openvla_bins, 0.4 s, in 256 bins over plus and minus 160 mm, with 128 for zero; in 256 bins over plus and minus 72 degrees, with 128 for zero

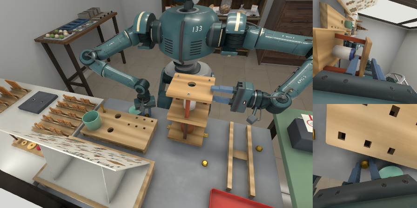R -55 63 929, 7 72 69, -98 18 -8, 25. L 213 -41 598, -94 -18 28, -7 -72 -69, 36. Base. Camera 1418, -7 -72 -69

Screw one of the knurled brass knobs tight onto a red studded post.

128 128 128 128 128 128 33 120 127 131 127 128 128 4 128 128 128
